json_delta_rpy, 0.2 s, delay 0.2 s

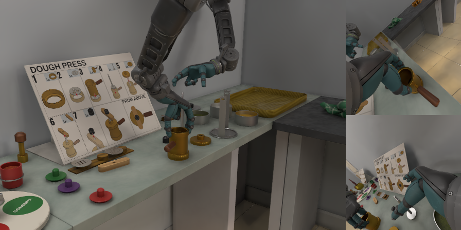R 89 -150 940, 57 70 -44, 78 -63 0, 96, tips 15 -12 123, 23 106 124, 6 106 125, -10 40 66. L 209 114 845, 0 0 -100, 92 39 0, 56, tips 15 -11 124, 24 -82 125, 6 -82 125, -10 -43 56. Base. Camera 530 1165 1215, -27 -92 -28, -96 28 1

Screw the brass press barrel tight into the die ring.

{"left": {"position": {"x": 0.8, "y": 0.7, "z": -0.2}, "rotation": {"roll": -0.1, "pitch": -0.1, "yaw": -22.8}, "grip": 0.43}}
